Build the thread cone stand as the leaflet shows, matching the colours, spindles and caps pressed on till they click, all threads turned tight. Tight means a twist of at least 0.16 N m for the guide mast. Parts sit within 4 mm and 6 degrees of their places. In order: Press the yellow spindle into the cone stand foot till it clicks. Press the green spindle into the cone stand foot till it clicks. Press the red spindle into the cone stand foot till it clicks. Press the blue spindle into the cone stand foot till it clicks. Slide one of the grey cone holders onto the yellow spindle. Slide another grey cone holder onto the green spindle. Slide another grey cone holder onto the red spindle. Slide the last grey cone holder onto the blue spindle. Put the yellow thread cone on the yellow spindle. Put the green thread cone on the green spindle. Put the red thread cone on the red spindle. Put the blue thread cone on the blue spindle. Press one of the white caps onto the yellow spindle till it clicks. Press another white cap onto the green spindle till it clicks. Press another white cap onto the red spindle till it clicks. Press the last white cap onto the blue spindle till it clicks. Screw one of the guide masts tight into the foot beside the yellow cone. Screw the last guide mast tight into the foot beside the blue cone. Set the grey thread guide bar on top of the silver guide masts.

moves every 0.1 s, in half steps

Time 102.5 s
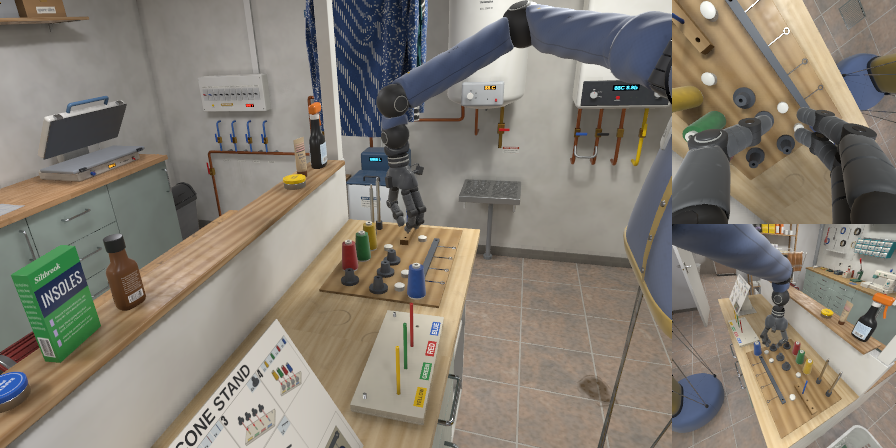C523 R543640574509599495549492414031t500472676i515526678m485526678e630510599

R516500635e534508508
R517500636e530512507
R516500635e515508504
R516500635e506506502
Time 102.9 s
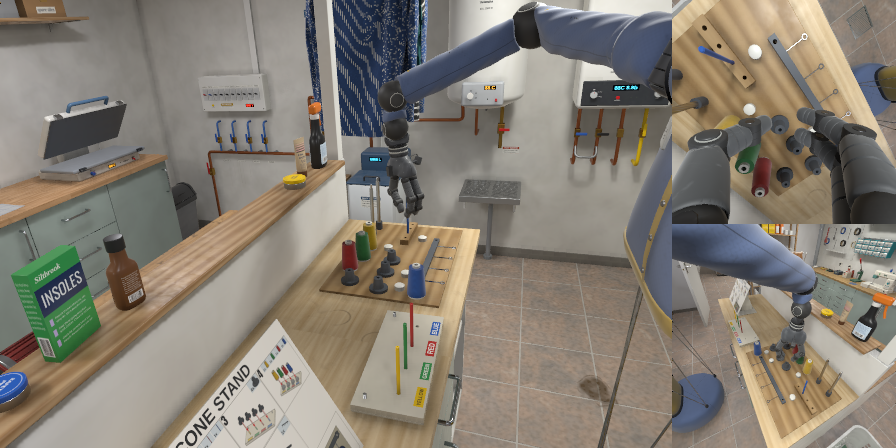C523 R547641603509599495549491414031t500472676i515526678m485526678e638511600

R517500633503500500500e497508500
R515498622e488508499
R513498605e480506497
R508496579
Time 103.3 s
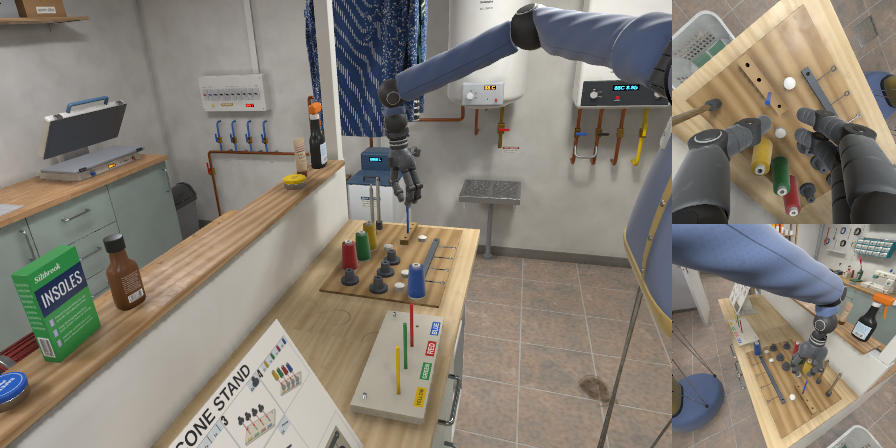C523 R550642626509599495549491414031t500472676i515526678m485526678e637512600

R505496549
R502496524
hold
R501496498
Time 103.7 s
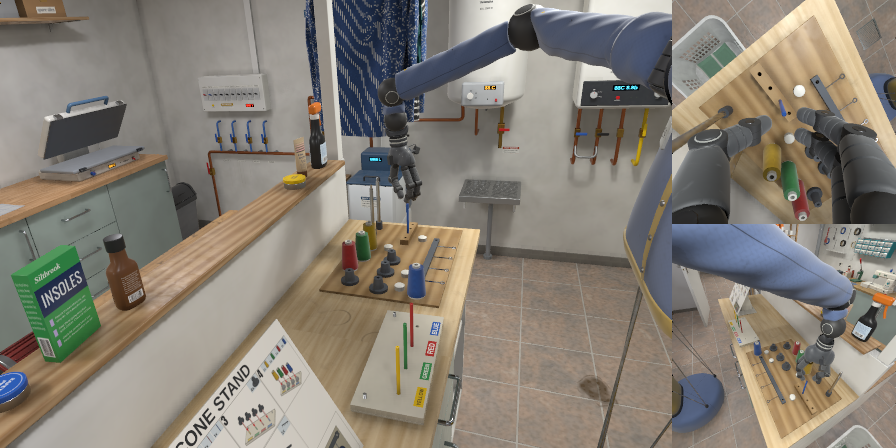C523 R550642634509599496549492413031t500472676i515526678m485526678e636512600

hold
hold
R501516496t500504500i500495500m500495500e492526501
R501534496e490544503
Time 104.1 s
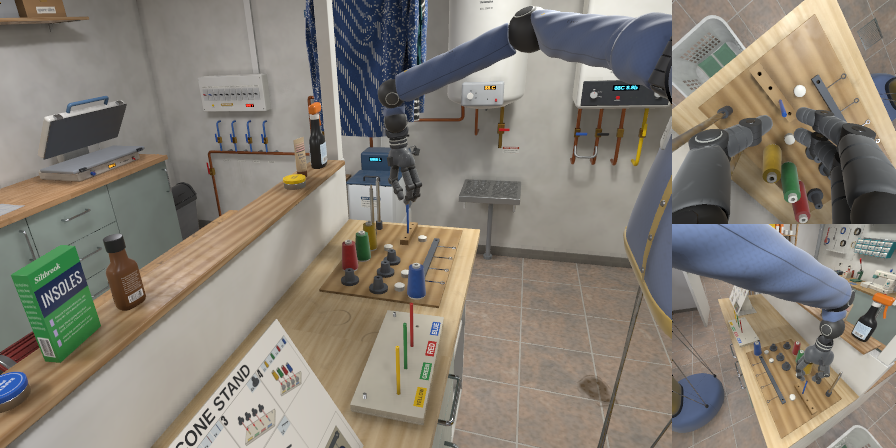C523 R551644634509599496549492413027t500474676i515524678m485524678e636513600

R502546497t500504500m500495500e484540501
R501544498t500504500i500495500m500495500
R501536496t500504500i500495500m500495500
R501524496t500504500i500495500m500495500
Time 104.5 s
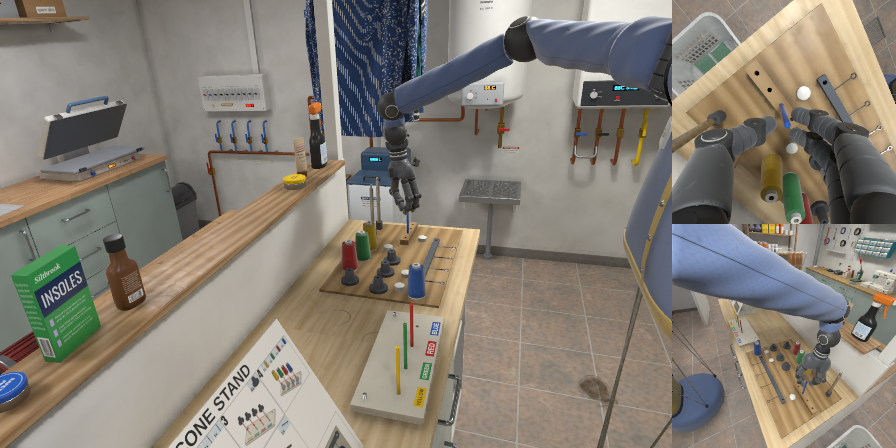C523 R550653634510599496549492413016t500479676i515518678m485518678e634519600

R501510496t500504500i500495500m500495500
R502502497t500504500i500495500m500495500
Rt500504500i500495500m500495500
Rt500504500i500495500m500495500
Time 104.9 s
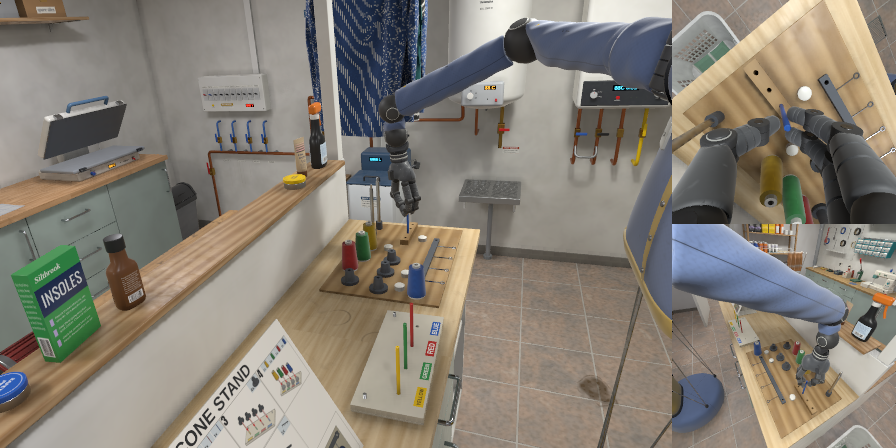C523 R551655634509599496549492413007t500484676i515513678m485513678e634520600

Rt500504500i500495500m500495500
Rt500504500i500495500m500495500
Rt500501501i500499500
Rt500502499i500498499m500499499
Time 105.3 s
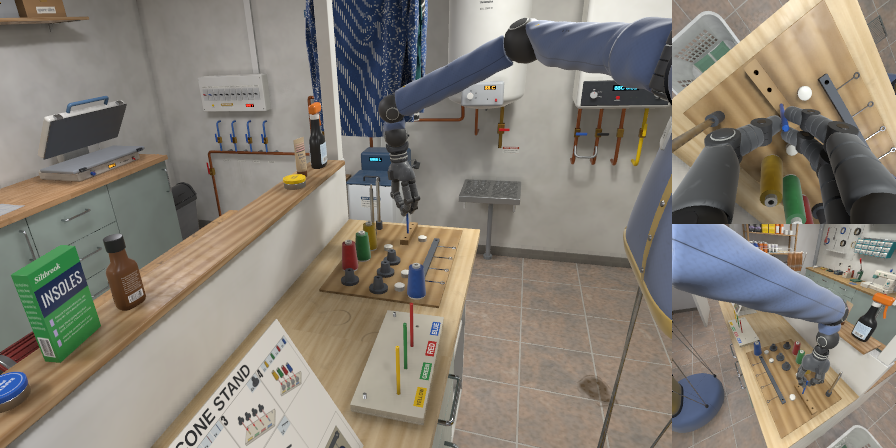C523 R550655634509600496549492413000t500486677i515510679m485507678e634520600

Rt500504498i500496498m500498498
Rt500507497i500494497m500496498
R502494497t500506497i500494497
R502490497i500493497m500497499
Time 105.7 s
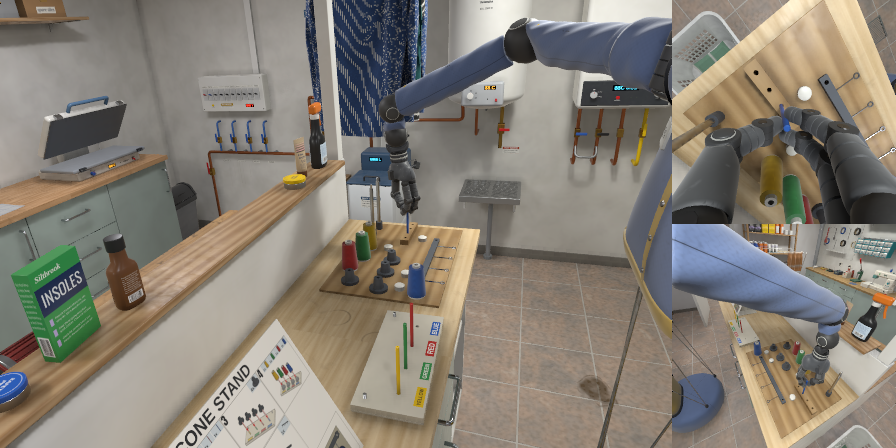C523 R551654634509600496549492413000t500489676i515509678m485504676e634520600

R500480497t500505498
R500468497
R502458497
R502452494
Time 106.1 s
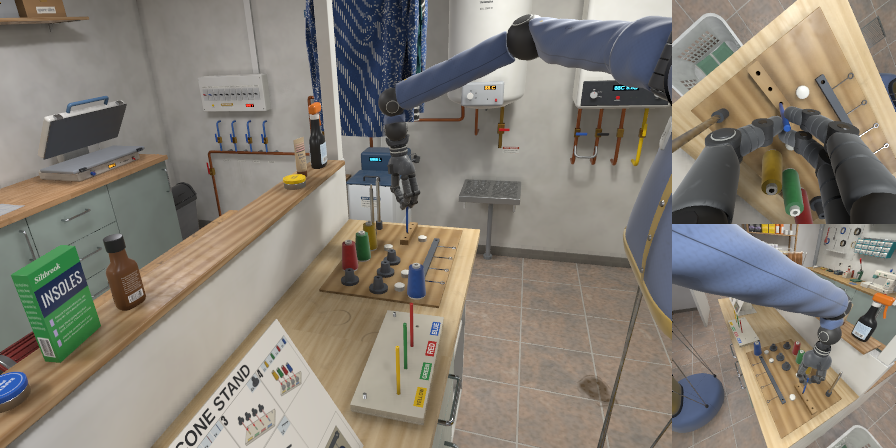C523 R551648634509600497549493413000t500489676i515509678m485503676e636518601

R501444483
R497438465
R495442431e513478500
R491446400e508478499
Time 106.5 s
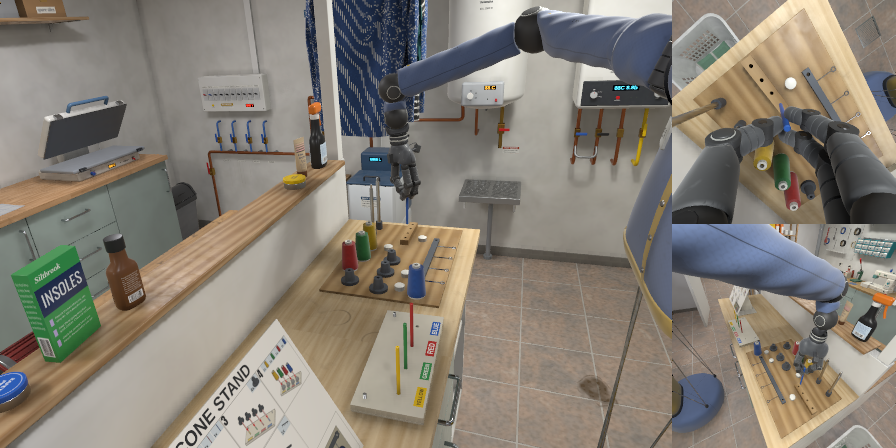C523 R549637624509600497550493413000t500489676i515509678m485503676e640514601

R490456377e506484499
R489466366e497484498
R489474363e488482496
R487480362e481486495
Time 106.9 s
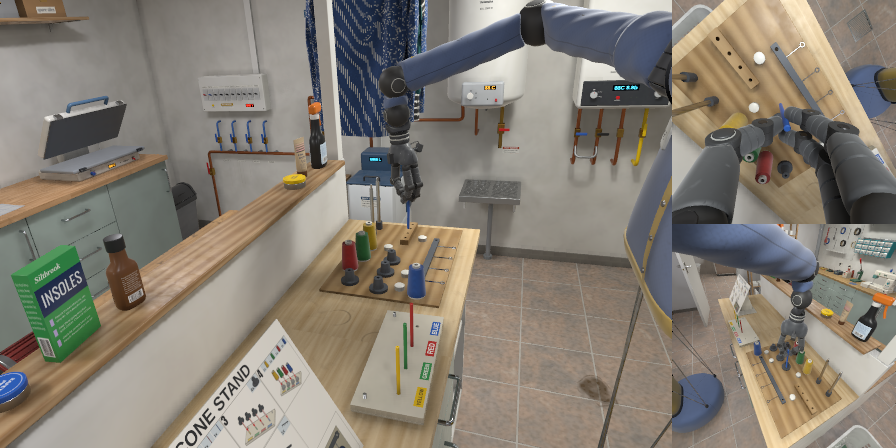C523 R547630597509600498550494413000t500489676i515509678m485503676e642509601

R488482360e472488494
R489482359e463490492
R488482358e459490491
R486482359e453490489
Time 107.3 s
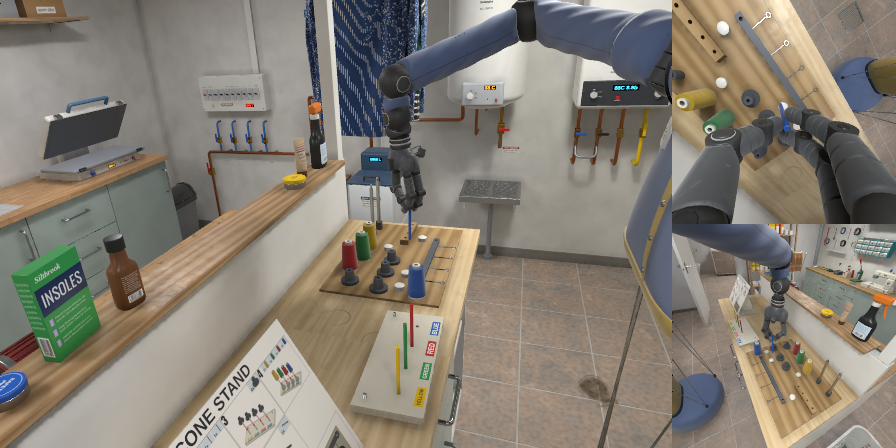C523 R544627568509600498549494413000t500489676i515509678m485503676e635506599

R488482360e445490486
R488482360e438488483
R488482358e435486480
R488482358e428486476
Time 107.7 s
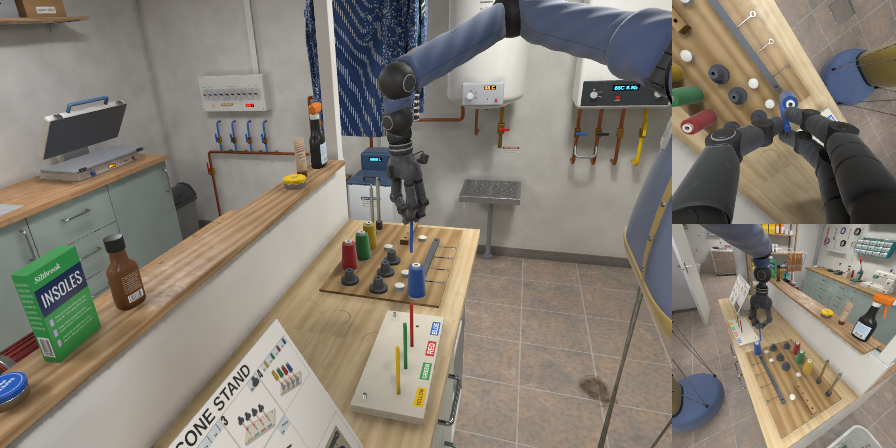C523 R542624543509600498549494413000t500489676i515509678m485503676e622502595

R488482358e422488471
R486486359e414490465
R488500363e412500463
R490516372e410508459
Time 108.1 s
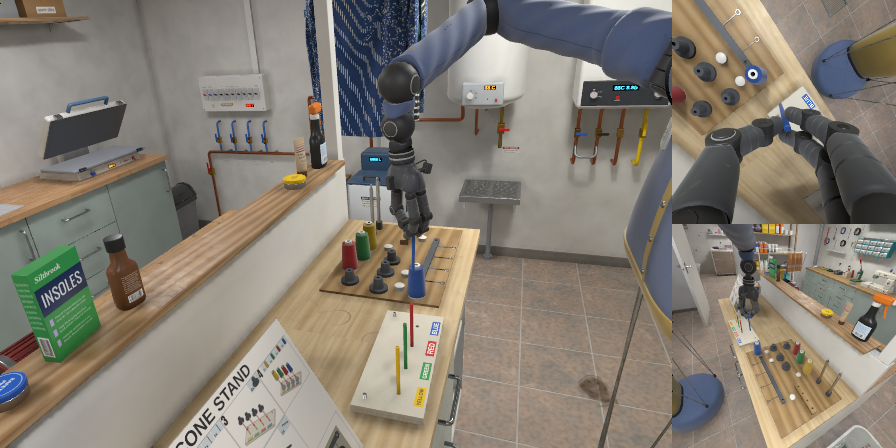C523 R539622512509600498549493413000t500489676i515509678m485503676e603499587

R491536393
R493552417
R498572443
R501580466
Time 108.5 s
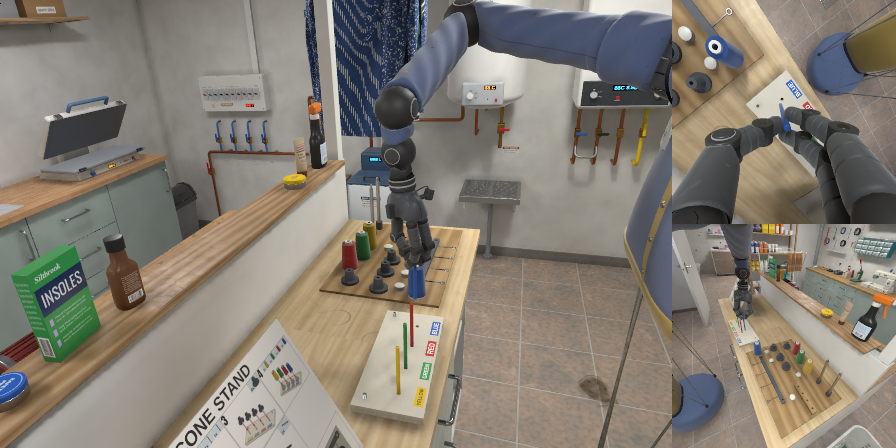C523 R537635496510599497549493413000t500489676i515509678m485503676e587505579

R502568484e481546495
R502544491
R501518496
hold
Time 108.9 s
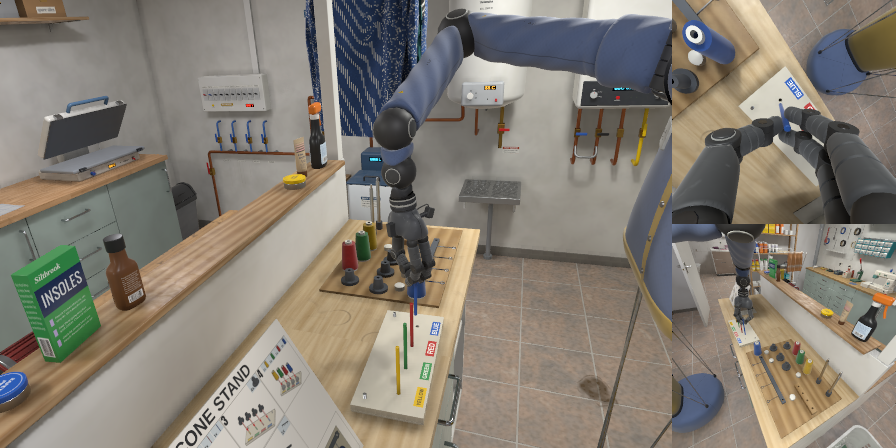C523 R537643495510599497549492413000t500489676i515509678m485503676e583512578

hold
R504508498
R507520498
R508524499
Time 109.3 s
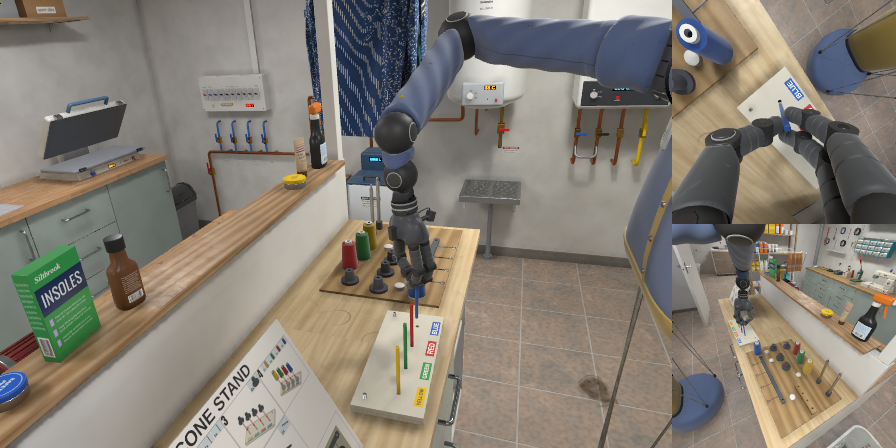C523 R538645495510599496549492413000t500489676i515509678m485503676e583514578

R506522499
R506522499
R504520498
R502516497
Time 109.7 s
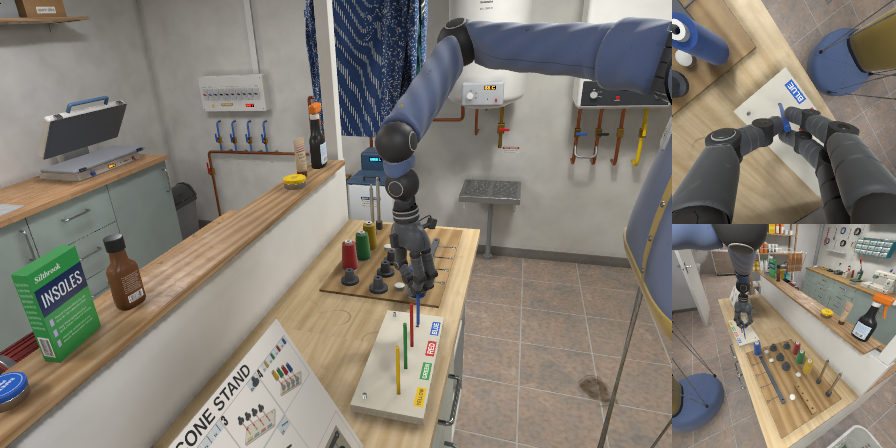C523 R539651496510599496549492413000t500489676i515509678m485503676e583517579

R500512497
R500512497
R501512498
R502508497e500504500
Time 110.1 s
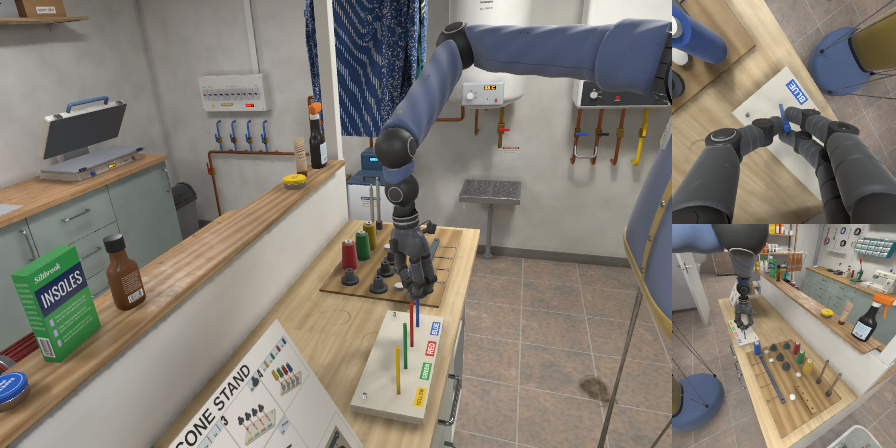C523 R539654496510599496549492413000t500489676i515509678m485503676e582520578

R502502497
R501498496
hold
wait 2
Rt500502499i500496499
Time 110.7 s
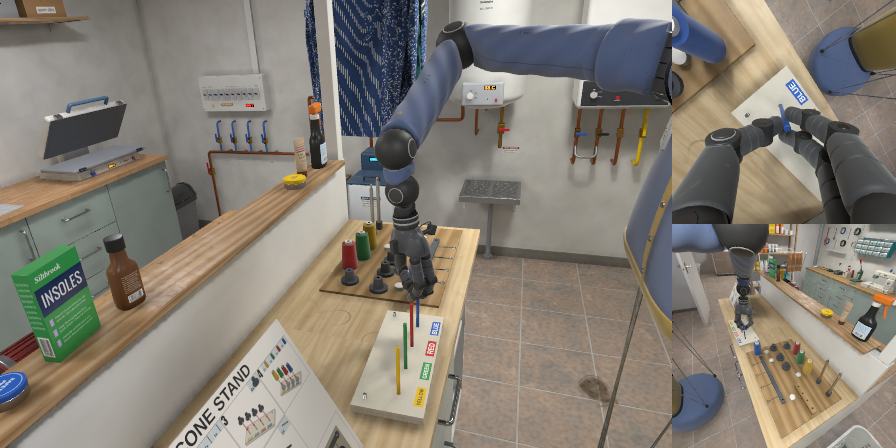C523 R539654496509599496549492413000t500489676i515509678m485503676e582519578

Rt500501500i500499500m500499500
Rt500498500i500501500m500502500
Rt500497500i500503500m500503500
Rt500496499i500504499m500505500
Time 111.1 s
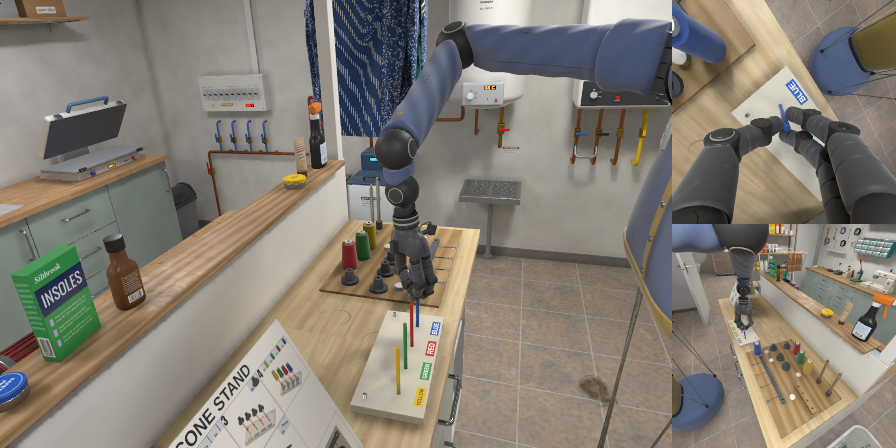C523 R539654496509599496549492413000t500486676i515511678m485505676e582519578

Rt500492500i500509500m500512501
Rt500487501i500514500m500519502
Rt500490501
Rm500511501
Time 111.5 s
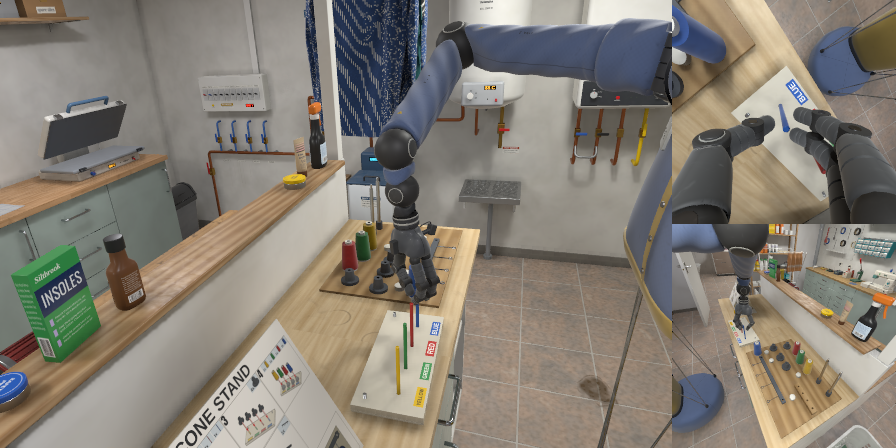C523 R539654496509599496549492413025t500475676i515523678m485521678e582519578

Rt500498500
hold
Rt500499500
R502490497
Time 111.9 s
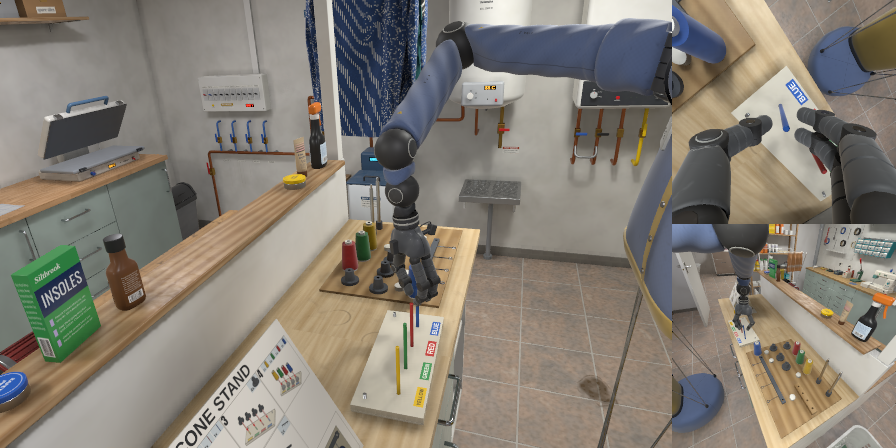C523 R539654496509599496549492413031t500473676i515526678m485526678e582519578

R502476497
R502460497
R504450495
R505454494
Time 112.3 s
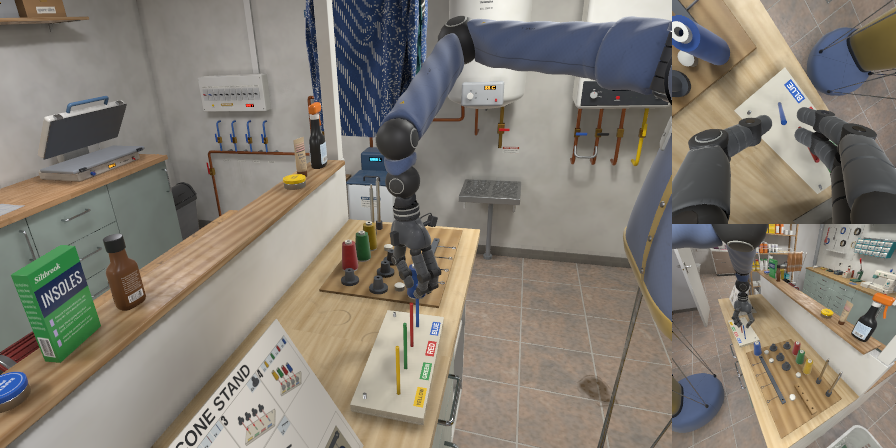C523 R539647496509600496549492413031t500473677i515526678m485526678e584515579

R506468492
R503484492500500500500
R501492496
hold
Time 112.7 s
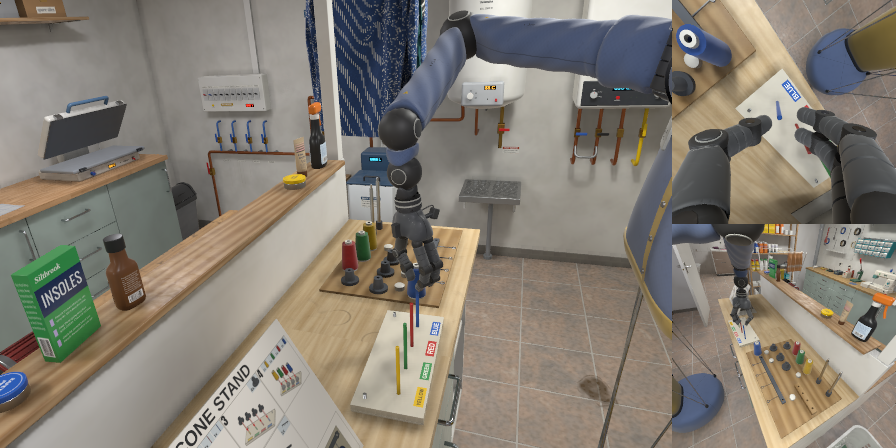C523 R540643495509600496549492413031t500473677i515526678m485526678e584513579

hold
hold
R507494490e502494501
R513492482
R517496478
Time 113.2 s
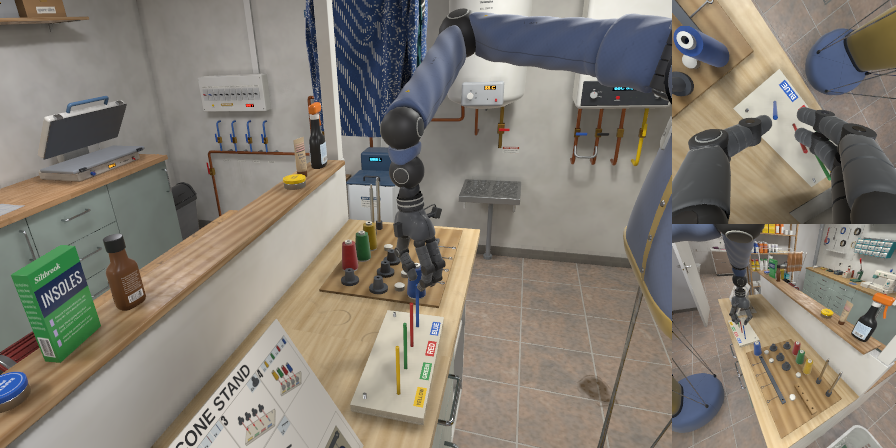C523 R541643493509600496549492413031t500472677i515526678m485526678e584512579

R519502479
R514506485
R506506492
R502506497
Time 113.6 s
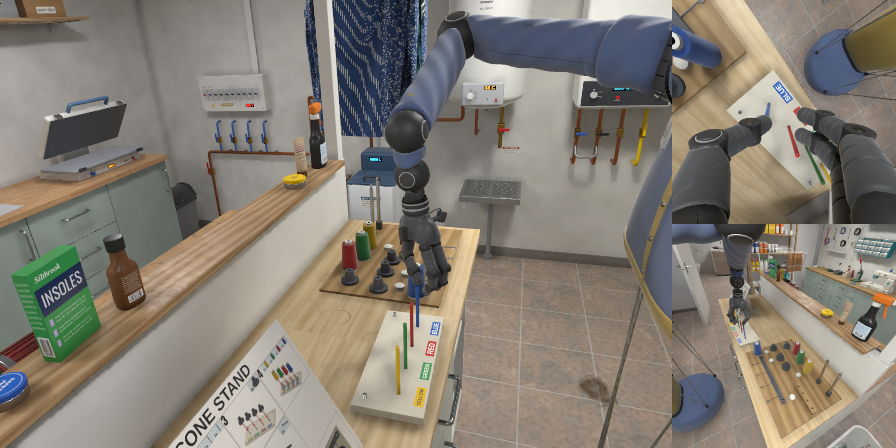C523 R543644491509600496549492413031t500472677i515526678m485526678e583513578

R501504498
R502504497
R502506497
R502510497
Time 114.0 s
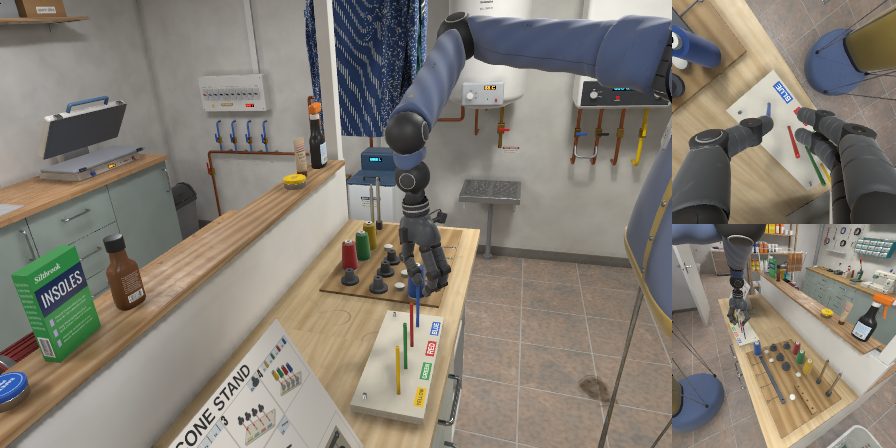C523 R543645491509600497549493413029t500475675i515526678m485526678e582514578

R501512498t500497502
R501514498
R502516497t500494503
Rt500493503
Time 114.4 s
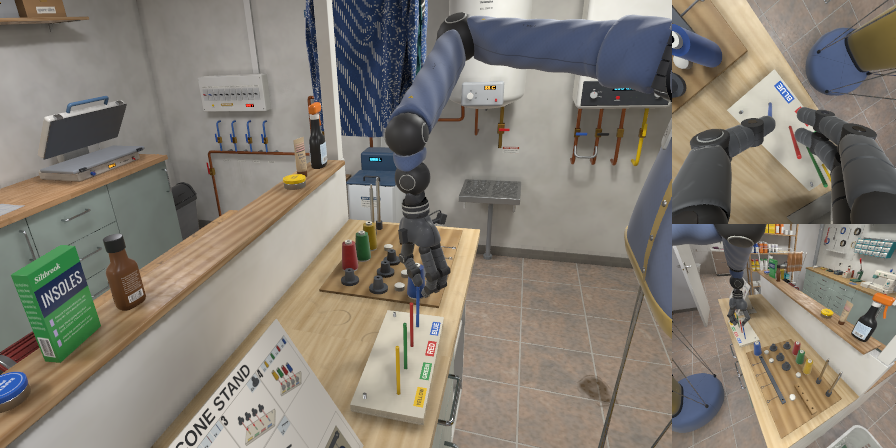C523 R543645491508600497549494413026t500477675i515526678m485526678e582514578

Rt500491504
R505506496
R504498498t500490504
R501492498t500491503
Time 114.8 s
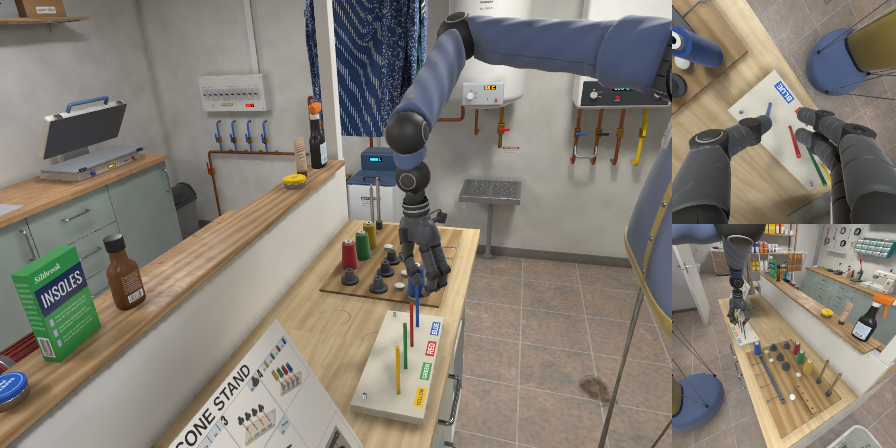C523 R543645491509600497549493413032t500472677i515526678m485526678e582514578

R496488502t500493502
R486492512
R480500520t500503499e509494504
R481518518t500506498e505508504
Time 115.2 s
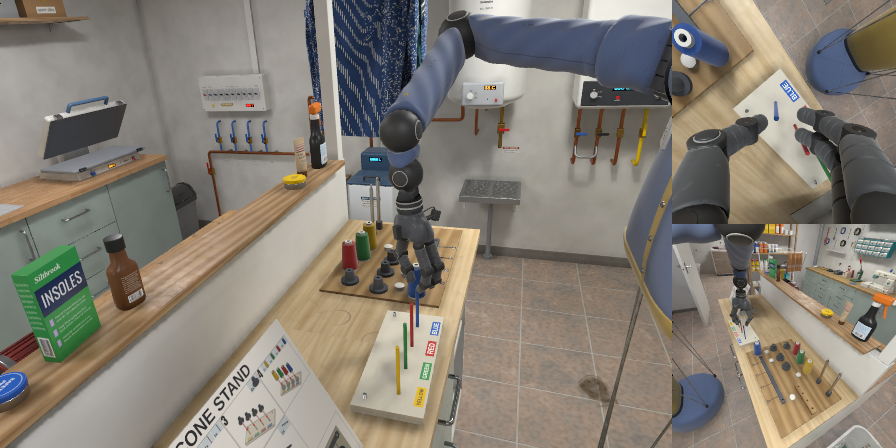C523 R540644494509600496549492413036t500468678i515526678m485526678e583513578

R486534512e500526503
R495538506e497528500
R500528500e499520502
R501514496
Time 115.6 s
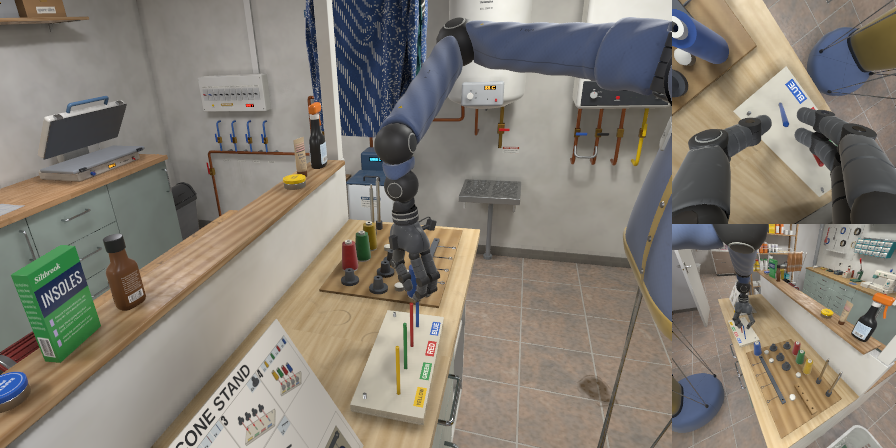C523 R538652496510599496549492413032t500472677i515526678m485526678e582517578

hold
hold
R501496498
hold
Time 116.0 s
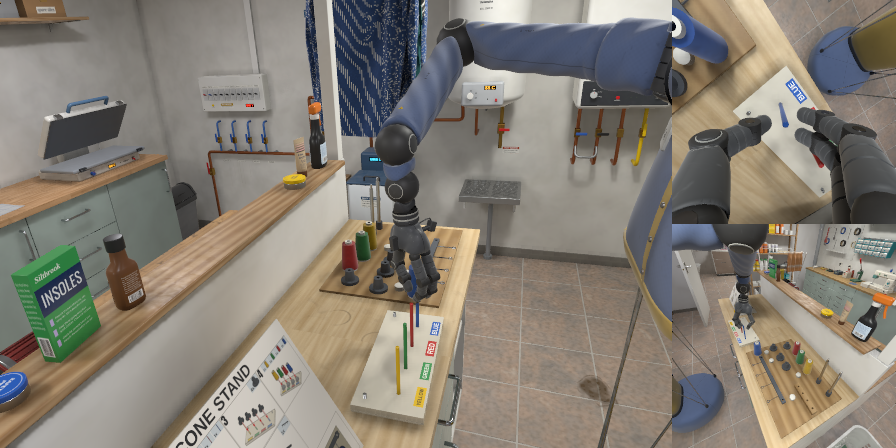C523 R538652496509600496549492413032t500472677i515526678m485526678e582518578

hold
hold
R500498497
hold
R501498498
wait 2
Rt500506500i500495500m500495500
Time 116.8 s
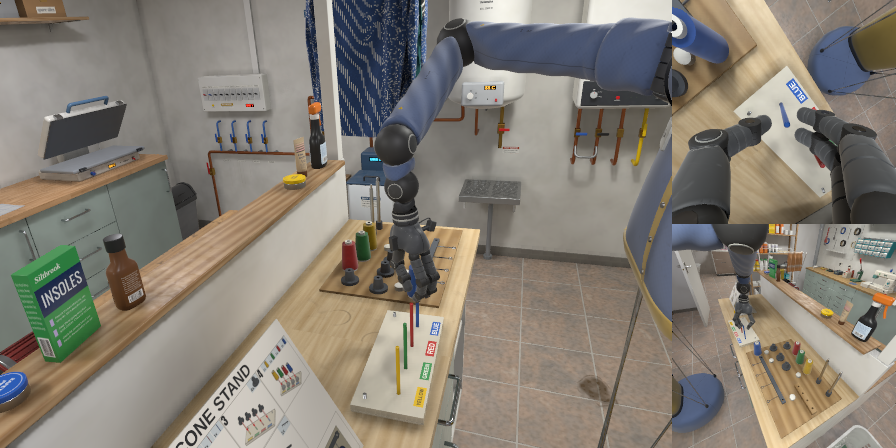C523 R538652496509600496549492413032t500472677i515526678m485526678e582518578

hold
R501496496t500505500i500495500m500495500
Rt500506500i500495500m500495500
Rt500505500i500495500m500495500
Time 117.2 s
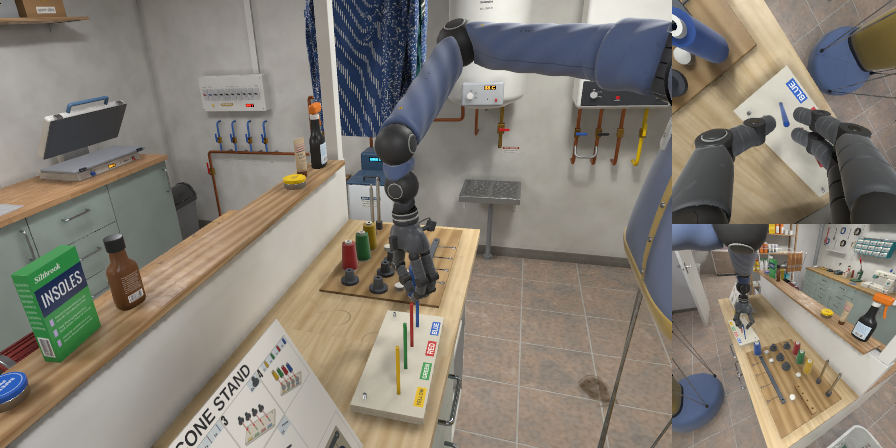C523 R538652496509600496549492413019t500479677i515520678m485520678e582518578

Rt500505500i500495500m500495500
Rt500505500i500495500m500495500
Rt500505500i500495500m500495500
Rt500505500i500495500m500495500
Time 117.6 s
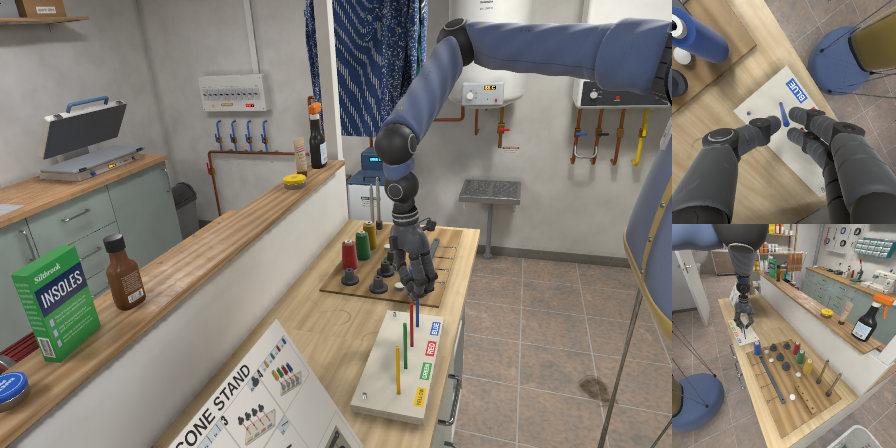C523 R538652496509600496549492413007t500485677i515514678m485514678e582518578

Rt500505500i500495500m500494500
Rt500505500i500494500m500494500
Rt500501499i500499499m500499499
Rt500505497i500495497m500497498
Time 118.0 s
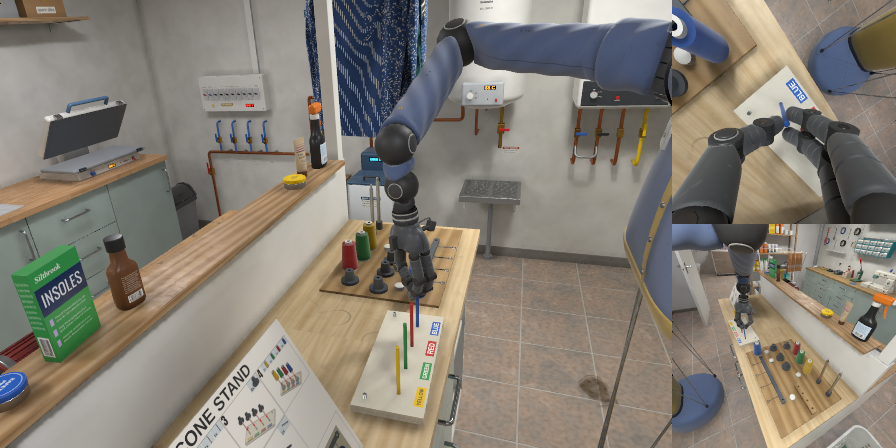C523 R538652496509600496549492413000t500489677i515511679m485509678e582517578

Rt500510495i500492496m500494497
Rt500511495i500491496m500494497
hold
Rt500511495i500490496m500496498
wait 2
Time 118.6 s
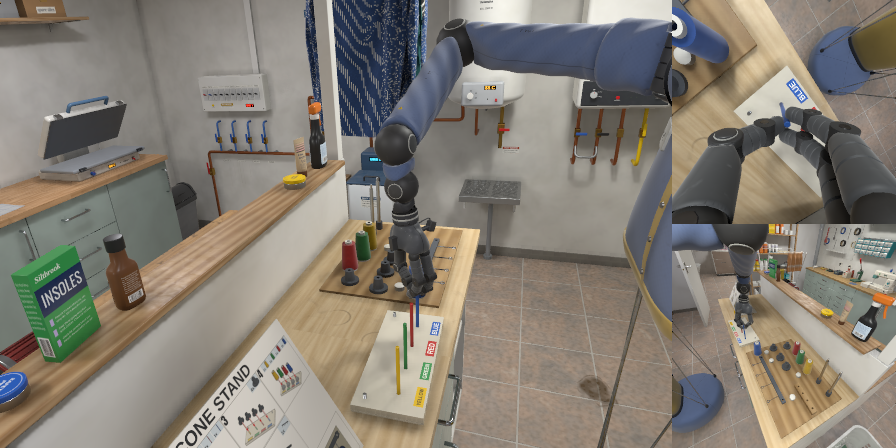C523 R538652496509600496549492413000t500491676i515511678m485504675e582518578

Rt500512495i500489496
Rm500496499
hold
hold
Ri500488495m500496498
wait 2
Rm500496498
hold
R502494497
R502492497
R501492496
R501492496t500513494
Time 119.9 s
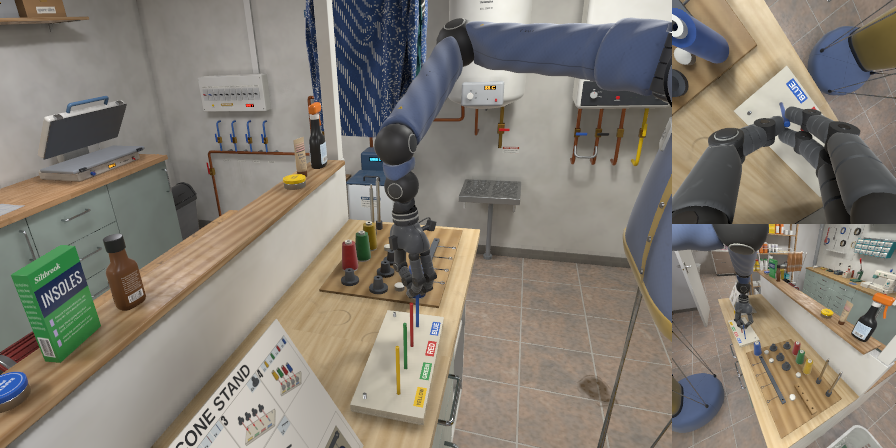C523 R538652496509600496549492413000t500491676i515510678m485503675e583517578

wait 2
Rt500506497i500494498m500498499
Rt500499500i500499500m500499500
Rt500498500i500501500m500502500
Rt500498500i500503500m500503500
Rt500497499i500504499m500505500
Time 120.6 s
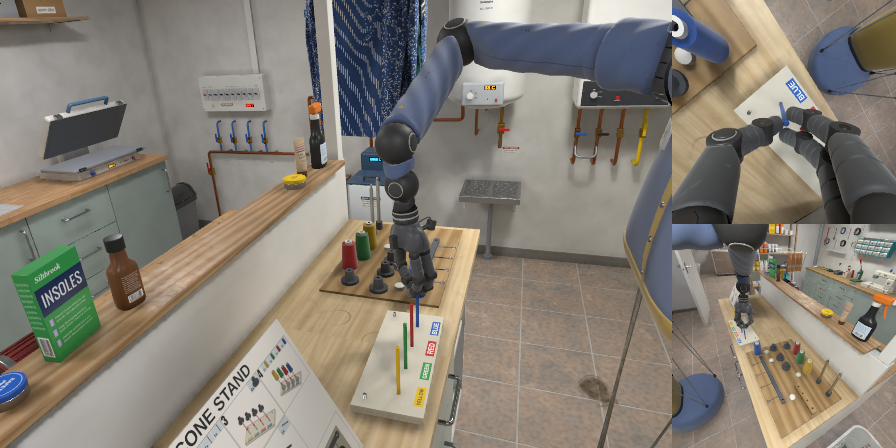C523 R538651496509600496549492413000t500487677i515512679m485504675e583517578

Rt500493499i500508499m500510501
Rt500484500i500515500m500519502
Rt500481500i500517500m500521502
Rm500517501
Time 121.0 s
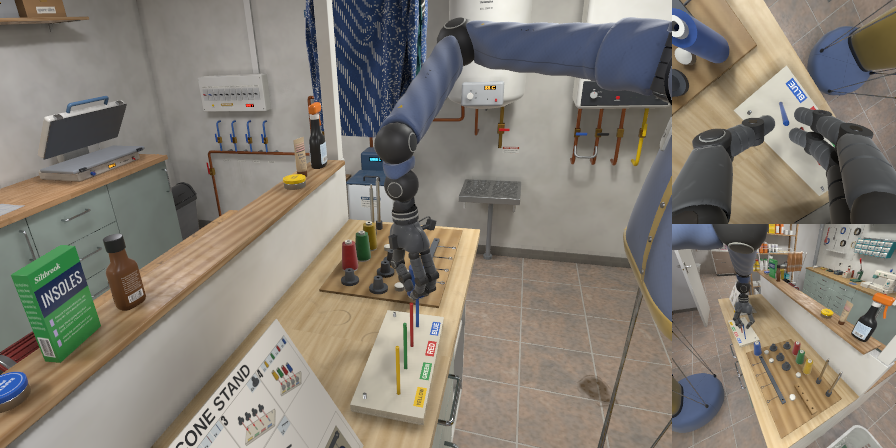C523 R538651496509600496549492413028t500473676i515525678m485522677e583517578

Rm500510501
Rt500498500
hold
R501490498m500501500
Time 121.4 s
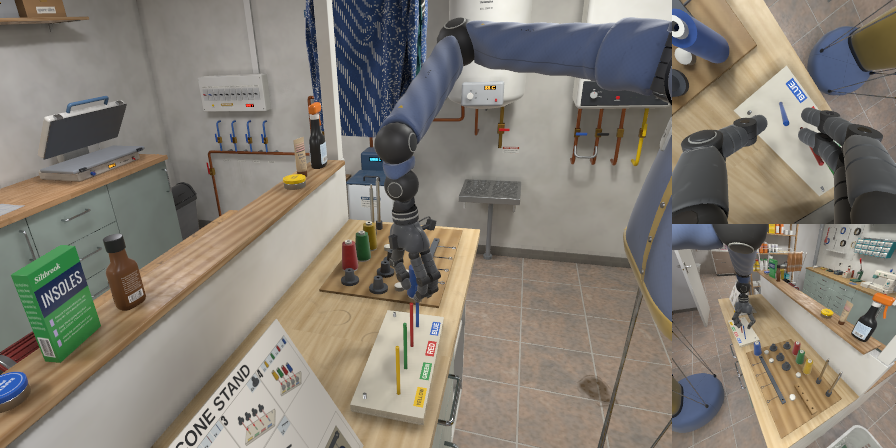C523 R538651496509600496549492413043t500466676i515532678m485531678e583517578

R501480498m500501500
R500464500
R499448504
R495448516
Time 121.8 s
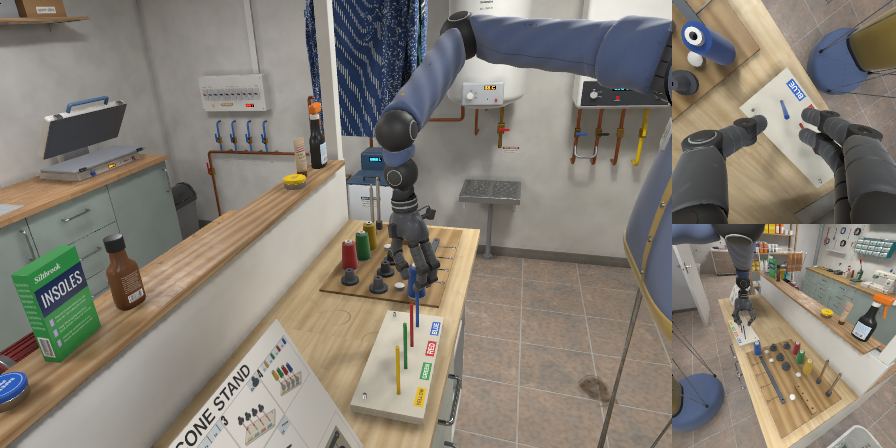C523 R538643497509600496549492413043t500466676i515532678m485532678e585513579

R487460533502500501500
R480482555503500502500e536486522
R472502577502500504500e540496523
R468522589502500504500e542510527
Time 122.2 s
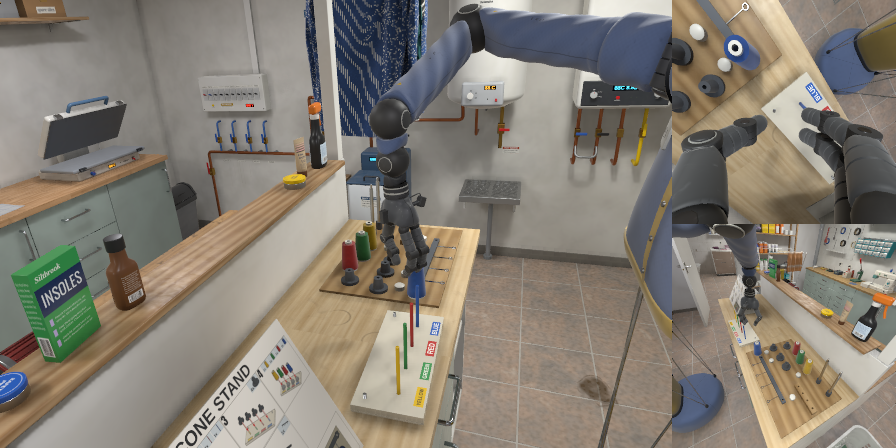C523 R533640508507600497549494413043t500466676i515532678m485532678e592510583

R467534593502500504500e539522525
R467540593504500505500e533522520
R468544591504500505500
R468546589502500507500
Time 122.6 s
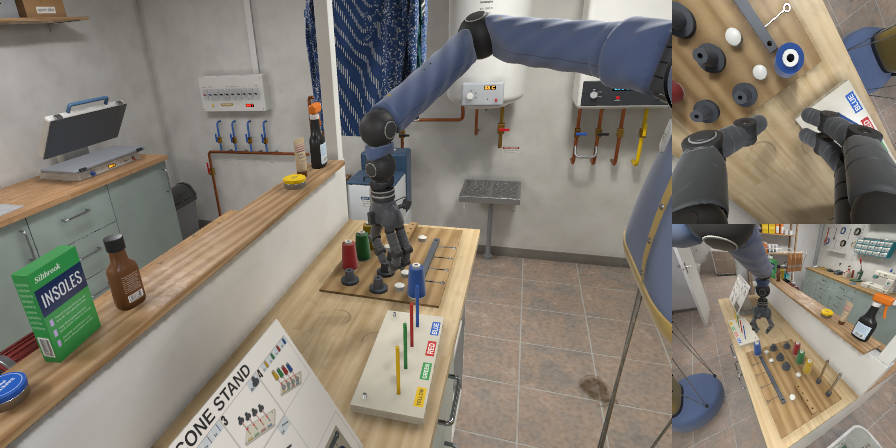C523 R525650531504600498550496413043t500466676i515532678m485532678e598514587

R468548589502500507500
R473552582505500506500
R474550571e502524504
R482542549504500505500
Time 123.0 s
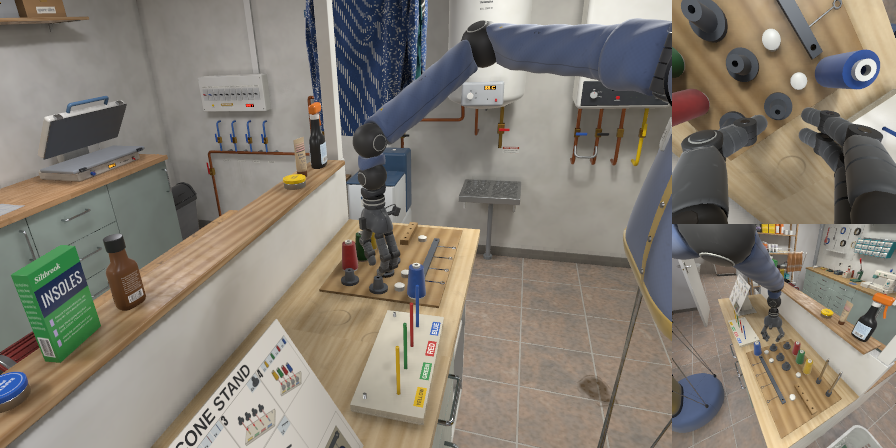C523 R519661548502600499550499413043t500466676i515532678m485532678e601520589

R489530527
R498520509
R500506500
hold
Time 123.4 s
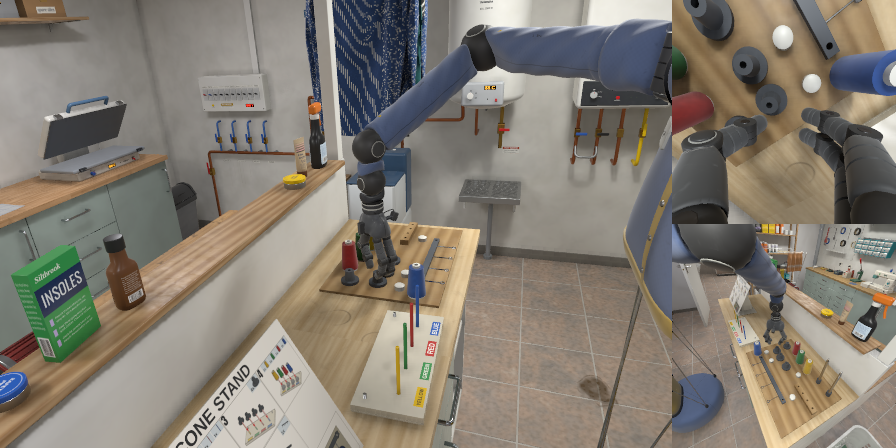C523 R518665550500600500550500413043t500466676i515532678m485532678e601522589

hold
hold
R502496504
R502496514e512516507
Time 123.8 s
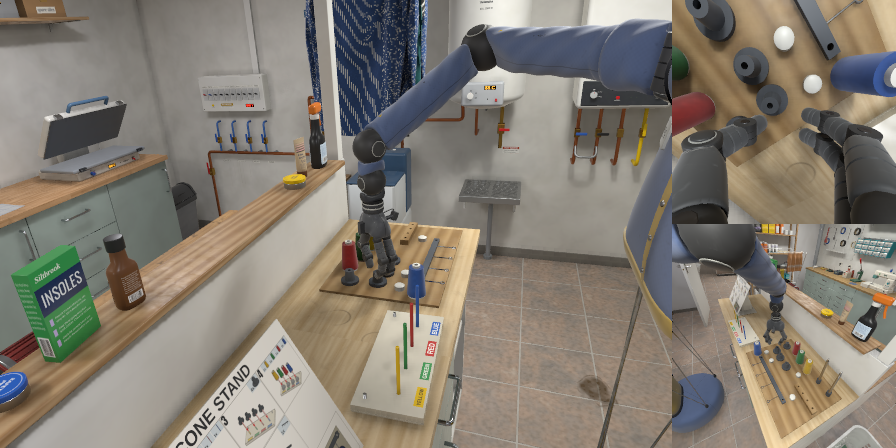C523 R518665551500600500550500413043t500466676i515532678m485532678e601522590

R504496528e526530512
R505496536
R506498532
R500492520
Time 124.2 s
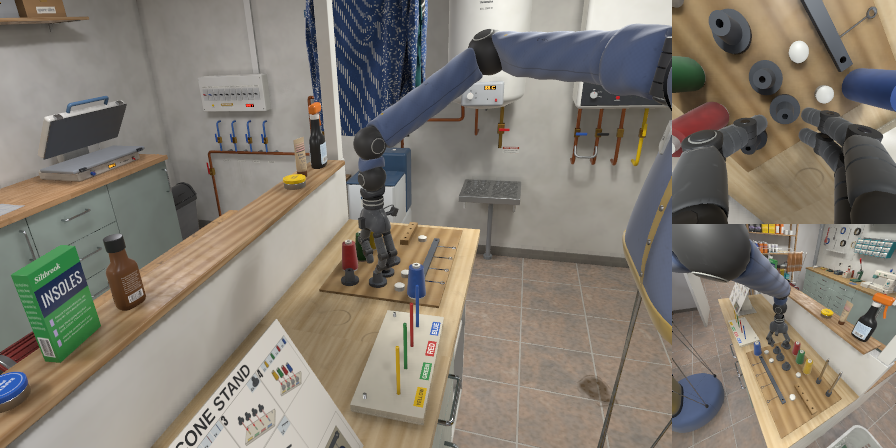C523 R519665558500600500550500413043t500466676i515532678m485532678e606525592

R501496506
R501496498
hold
hold
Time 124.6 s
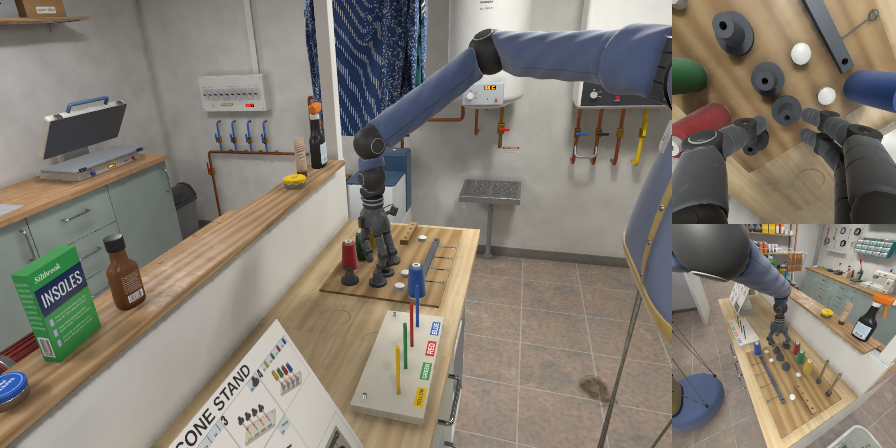C523 R519665559500600500550500413043t500466676i515532678m485532678e607525592

R501512498t500503500i500496500m500496500
R501526498t500504500m500495500
R501534498t500504500i500495500m500495500
R501532498t500504500i500496500m500495500
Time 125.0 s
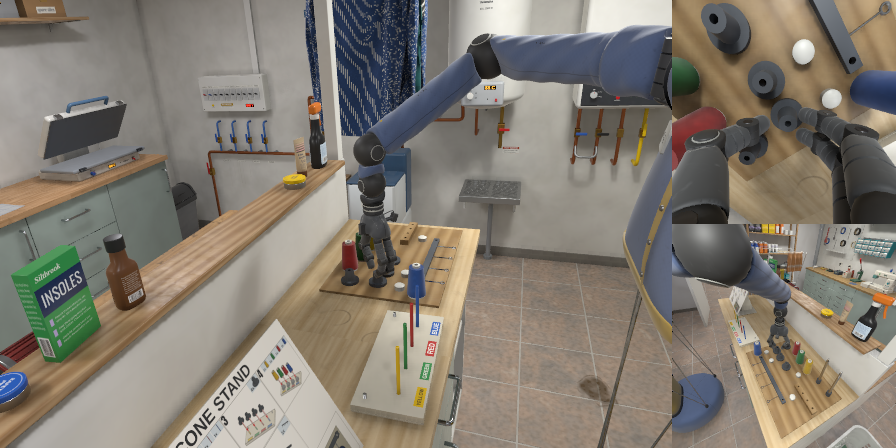C523 R519671559500600500550500413035t500470676i515528678m485527678e605528592

R502526497t500504500i500496500m500495500
R502518497t500504500i500496500m500495500
R502508497t500504500i500496500m500495500
Rt500504500i500496500m500495500
